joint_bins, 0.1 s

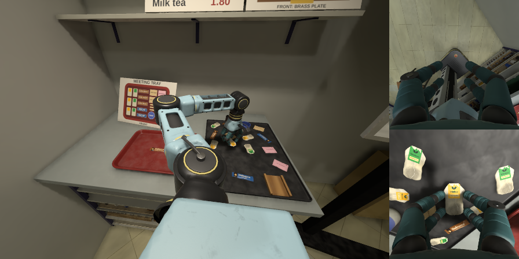R joints 92 55 91 102 89 87 -13, -64 -625 860, 0 0 -100, 80 60 0, 31, tips 19 -23 131, 19 23 131, -19 25 131, -19 -24 131. L joints 27 116 13 133 -44 100 0, 264 288 1071, 0 1 -100, 71 -70 0, 40, tips 19 28 131, 19 -28 131, -19 -28 131, -19 28 131. Torso joints 601. Base. Head -83 37. Camera 60 -88 1316, 10 -79 -60, -99 -12 0

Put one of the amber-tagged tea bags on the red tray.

127 111 129 137 129 128 115 70 128 128 128 128 128 128 128 128 128 128 128 128 128 128 128 128 128 128 128 91 128 128 128 128 128 128 128 128 128 128 128 128 128 128 128 128 128 128
